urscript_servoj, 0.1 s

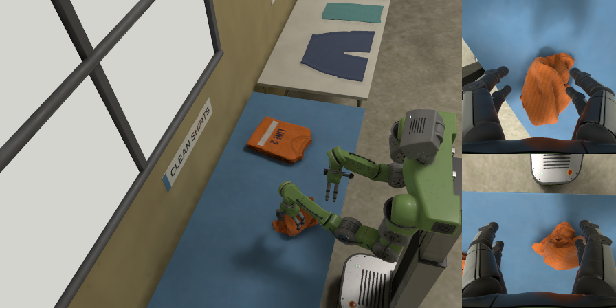R joints -8 -58 95 81 106 164 23, 353 -162 1018, 0 0 -100, 0 100 0, 126, tips 18 -74 147, 18 74 147, -18 74 147, -18 -74 147. L joints -17 2 64 48 117 152 -68, 526 61 991, -1 0 -100, 93 -37 -1, 99, tips 18 57 147, 18 -57 146, -18 -57 146, -18 58 146. Torso joints 772. Base. Camera 280 1030 2710, 30 -58 -76, -94 -31 -13
servoj([-0.1329, -1.0143, 1.6610, 1.4183, 1.8459, 2.8606, 0.4085]) # right
rq_move(0) # right
set_thumb([0.018, -0.074, 0.147]) # right
set_index([0.018, 0.074, 0.147]) # right
set_middle([-0.018, 0.074, 0.147]) # right
set_ring([-0.018, -0.074, 0.147]) # right
servoj([-0.2978, 0.0333, 1.1106, 0.8410, 2.0374, 2.6466, -1.1835]) # left
rq_move(55) # left
set_thumb([0.018, 0.057, 0.147]) # left
set_index([0.018, -0.057, 0.146]) # left
set_middle([-0.018, -0.057, 0.146]) # left
set_ring([-0.018, 0.058, 0.146]) # left
set_torso([0.772])
set_base([0.000, 0.000, 0.0000])

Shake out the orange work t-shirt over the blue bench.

servoj([-0.1324, -1.0241, 1.6814, 1.4100, 1.8350, 2.8729, 0.3967]) # right
servoj([-0.3025, 0.1426, 0.9572, 0.8431, 2.1348, 2.5244, -0.9404]) # left
rq_move(64) # left
set_thumb([0.018, 0.054, 0.147]) # left
set_index([0.018, -0.054, 0.146]) # left
set_middle([-0.018, -0.054, 0.146]) # left
set_ring([-0.018, 0.055, 0.146]) # left
set_torso([0.769])
